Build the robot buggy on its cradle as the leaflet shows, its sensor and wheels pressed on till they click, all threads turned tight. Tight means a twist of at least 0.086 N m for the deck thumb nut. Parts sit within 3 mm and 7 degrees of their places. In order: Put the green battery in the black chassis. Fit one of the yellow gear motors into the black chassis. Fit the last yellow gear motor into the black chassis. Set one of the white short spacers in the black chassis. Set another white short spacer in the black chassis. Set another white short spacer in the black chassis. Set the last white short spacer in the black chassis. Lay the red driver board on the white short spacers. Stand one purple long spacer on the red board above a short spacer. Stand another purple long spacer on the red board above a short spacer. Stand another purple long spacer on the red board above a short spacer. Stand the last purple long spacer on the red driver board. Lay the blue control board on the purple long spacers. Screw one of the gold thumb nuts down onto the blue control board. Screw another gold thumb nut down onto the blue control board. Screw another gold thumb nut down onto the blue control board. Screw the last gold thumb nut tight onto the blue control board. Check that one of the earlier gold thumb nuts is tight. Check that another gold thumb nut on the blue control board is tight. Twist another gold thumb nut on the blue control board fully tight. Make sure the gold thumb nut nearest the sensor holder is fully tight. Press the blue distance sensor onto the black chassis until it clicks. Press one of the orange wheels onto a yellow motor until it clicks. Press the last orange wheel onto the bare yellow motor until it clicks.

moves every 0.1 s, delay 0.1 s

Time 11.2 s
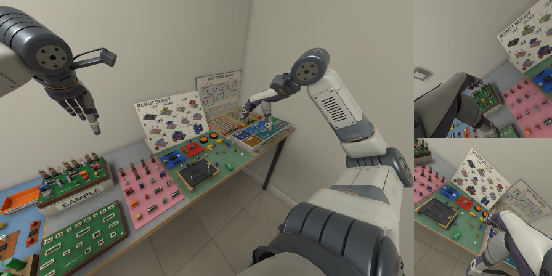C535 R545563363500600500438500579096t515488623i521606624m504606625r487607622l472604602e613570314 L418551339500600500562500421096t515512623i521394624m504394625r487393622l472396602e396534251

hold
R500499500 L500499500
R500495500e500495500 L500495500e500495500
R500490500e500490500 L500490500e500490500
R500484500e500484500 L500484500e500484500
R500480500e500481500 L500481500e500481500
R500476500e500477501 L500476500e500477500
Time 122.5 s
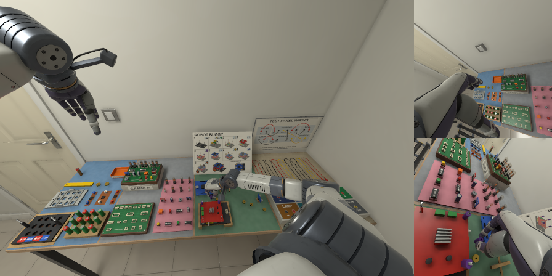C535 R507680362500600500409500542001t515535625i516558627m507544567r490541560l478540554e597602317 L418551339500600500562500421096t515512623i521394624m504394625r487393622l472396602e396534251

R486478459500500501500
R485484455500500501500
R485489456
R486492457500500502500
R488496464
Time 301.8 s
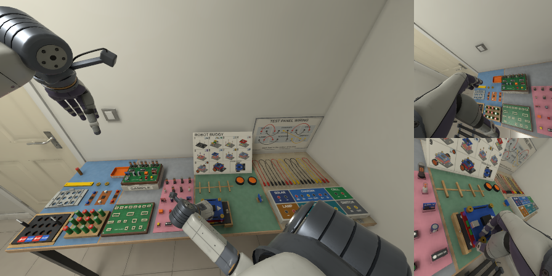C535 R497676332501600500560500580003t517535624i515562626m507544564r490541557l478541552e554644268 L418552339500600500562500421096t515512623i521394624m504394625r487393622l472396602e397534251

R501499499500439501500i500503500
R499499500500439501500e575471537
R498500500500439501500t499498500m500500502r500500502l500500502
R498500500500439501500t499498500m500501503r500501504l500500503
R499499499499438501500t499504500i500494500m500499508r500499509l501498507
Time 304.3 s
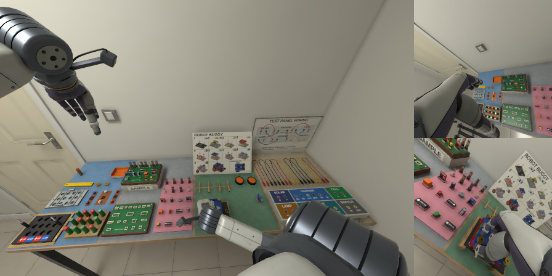C535 R496676332501600500461500592010t517529624i515564626m507544569r491540562l479540555e588629288 L418551339500600500562500421096t515512623i521394624m504394625r487393622l472396602e396534251

R499499499499438501500
R500499500500464501500t499504500
R501498502500510501500t499501500i500499500m500500501
R500499500500544501500t499506498i501495498m500500499r500501499e480543452
R501499500500557501500t500510497i502490497m500500497r500500497l501500497
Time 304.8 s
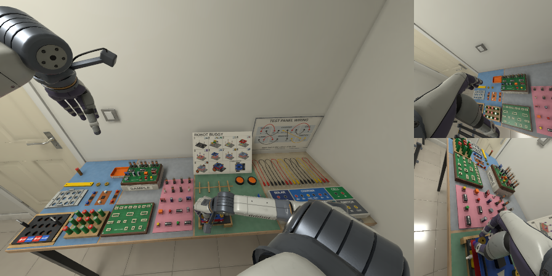C536 R496676331501600499425501566005t515532625i516560626m506544574r490540566l479539559e594622295 L418551339500600500562500421096t515512623i521394624m504394625r487393622l472396602e396534251

R501499501501559500500t501512496i502487495
R501499501501560499500m500500497r500500497e435544448
R501500501500560499500m500500497r500500497l501500497
R501500500500559499500m500500497
R501500499500559498500i502488496m500500497r500500497e425516479
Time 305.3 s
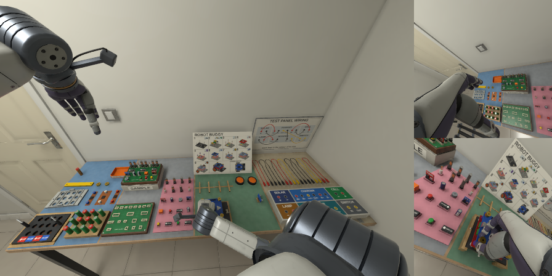C535 R496676332499600499520501598002t516534624i516559625m506544570r490540562l479539555e563642270 L418551339500600500562500421096t515512623i521394624m504394625r487393622l472396602e396534251

R501499499500559498500m500500497r500501497l500500498
R500499498500533499500t500505498i501494498m500500499r500500499l500500499
R500499499500489499500t499500500i499500500m500500502r500500502l500500501
R501500500500454499500t500497500i499502500m500500502r500500502e556495512
R501500499500441500500t500496500i499503499
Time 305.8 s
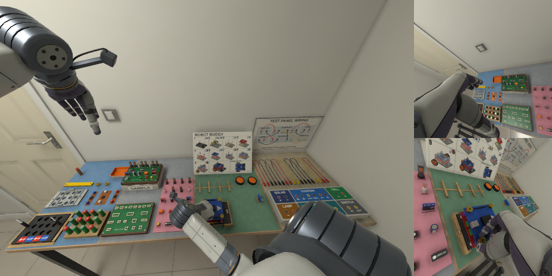C536 R497676332500600500560500580004t517534624i516561626m506544568r490540561l479539554e554644267 L418552339500600500562500421096t515512623i521394624m504394625r487393622l472396602e397534251

R501499499500439501500t499497500e578481528
R499499500500438501500i500501500
R497500500500439500500i500501500
R497500500500438500500m500500502r500500502l500500501e564451557
R498499499499439501500t499504500i500497500m500499505r500500505l500500505
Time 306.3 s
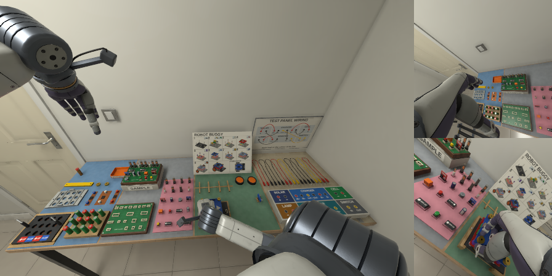C535 R496676332501600500461500592009t516530624i516563625m506544569r490540561l479539555e588629287 L418551339500600500562500421096t515512623i521394624m504394625r487393622l472396602e396534251

R500499499499439501500
R501499500499464501500m500500503
R501498502500509501500t499498500i500496500
R499499500500543501500t499501500i500498500
R500499500501557501500t500507498i501495498m500500499r500501499l500500499
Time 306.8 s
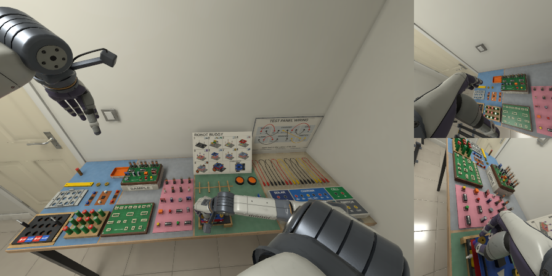C536 R496676331501600499425501566006t516531624i516560626m506543574r490540566l479539560e593622295 L418552339500600500562500421096t515512623i521394624m504394625r487393622l472396602e396534251

R501499500501560500500t501512496i502490496m500500497r500500497l501500497e447551441
R501499500500559499500t501512496i502489496
R501499501500546499500t500510497i501488496m500500497r500500497l501501497
R501500500500524499500m500500497r500500497l501500497
Rm500500497r500500497
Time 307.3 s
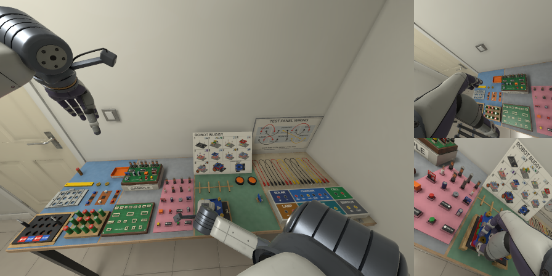C535 R496676332499600499508501600002t516535623i516560625m506544571r490540562l479540556e570640273 L418551339500600500562500421096t515512623i521394624m504394625r487393622l472396602e396534251

Rm500500497r500500497l500500498
hold
R501500499500503499500i502489496m500500497r500501497l500500498
R501500500500522499500
R501500500500544499500m500500497l500501498e446512484
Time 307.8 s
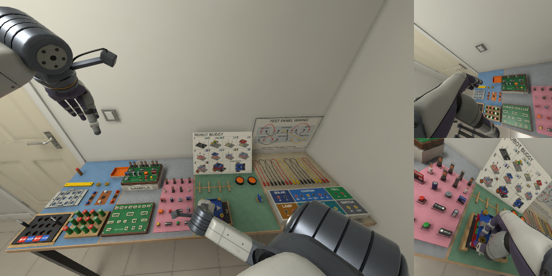C535 R496676332500600499516501599002t517535624i516560625m506544566r491540558l479540553e564642270 L418551339500600500562500421096t515512623i521394624m504394625r487393622l472396602e396534251

R501499499500556499500
R500499499500551499500t499507498i501492498r499501499
R500500498500512499500t499502499i500497499m500500501r500501500l500499500
R501500499500470500500t501499500i500501500r500500501l500499501e538498507
R502499499500446500500t501496500i500502499
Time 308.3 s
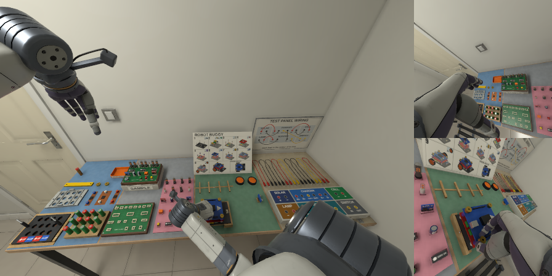C536 R497676332500600500566500575003t517535623i516561625m507544565r490541557l478540552e551644266 L418552339500600500562500421096t515512623i521394624m504394625r487393622l472396602e397534251

R502499499500440500500t499497500r500499500e576486523
R500500500500438500500i500501500
R499500500500439501500t499500500e575467542
R498500500499439501500i500499500
R499500500499439501500t498498501i499498501m500500509r499500509l501499507
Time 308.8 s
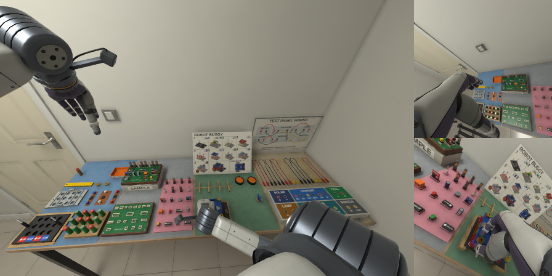C535 R496676332501600500471500596008t517531624i516563625m507544565r491540557l478540552e585631285 L418551339500600500562500421096t515512623i521394624m504394625r487393622l472396602e396534251

R499499499499439501500
R500498499500447501500i500496500
R501499500500486501500i501494500e510481518
R500499500500528501500i501494500
R500500497500553501500t500505499i500497499
